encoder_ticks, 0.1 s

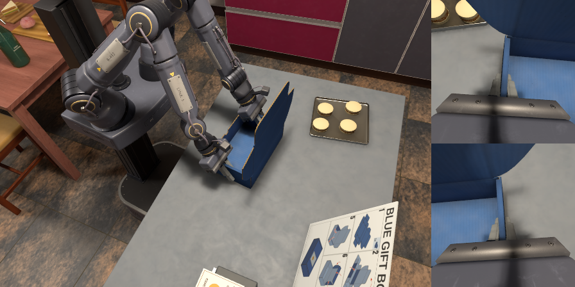R joints -42 65 -45 111 -33 -14 58, 536 -129 876, 54 -1 -84, -3 -100 0, 9. L joints -35 60 -33 108 -2 -11 18, 547 111 877, 55 -2 -83, -3 -100 0, 9. Torso joints 583. Base. Camera 830 -576 1759, -37 48 -79, 86 50 -10
1566,2788,1541,3309,1669,1884,2712,9,1649,2735,1670,3282,2025,1923,2256,9,583,0,0,2048

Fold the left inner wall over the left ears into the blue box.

1569,2772,1545,3309,1662,1895,2708,35,1642,2728,1666,3286,2030,1937,2256,35,582,0,0,2048
